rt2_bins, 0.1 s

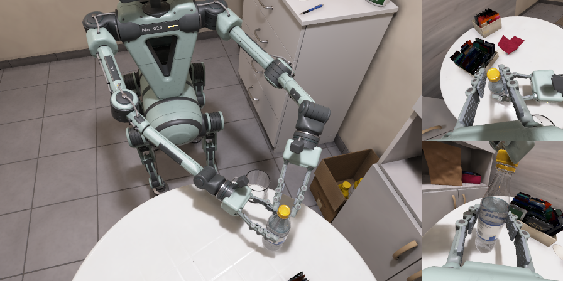R 860 198 832, 73 66 -17, 67 -74 0, 57. L 856 203 946, 67 -47 -58, -58 -82 0, 30. Camera 1163 -56 1659, -61 14 -78, 23 97 -1

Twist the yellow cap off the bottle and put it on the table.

0 128 128 128 128 128 128 137 127 127 128 128 128 151 255
